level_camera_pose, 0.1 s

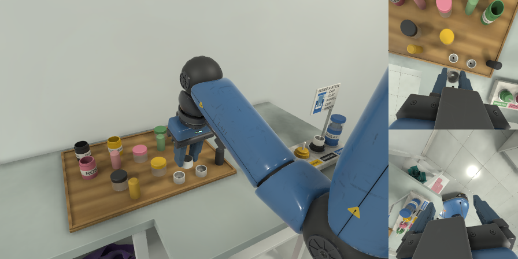R 664 270 692, 0 100 0, 97 0 -24, 94. L -16 368 493, -14 97 21, 85 0 53, 30. Base. Camera 475, 0 51 86, 100 -1 0
R666568423500600500597500476094 L496592373486597521585500553030 B500500500

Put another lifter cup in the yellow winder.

L509592378490597523591500541026
